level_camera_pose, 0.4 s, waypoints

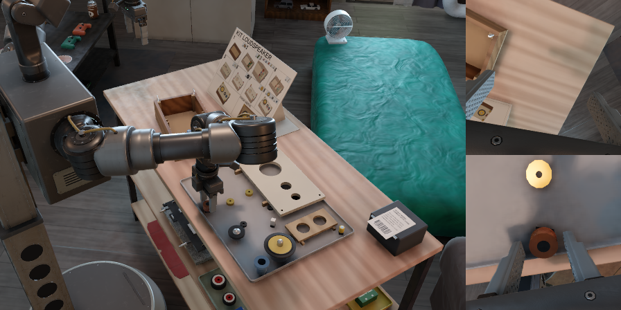R -69 1055 1041, 0 100 0, 52 0 -85, 47. L -346 789 1635, 0 100 0, -58 0 81, 110. Base. Camera 1892, 0 64 77, 100 -1 0
R483764510500600500552500415047 L413697659500600500442500581110 B500500500

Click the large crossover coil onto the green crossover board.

R483765510500600500552500415047
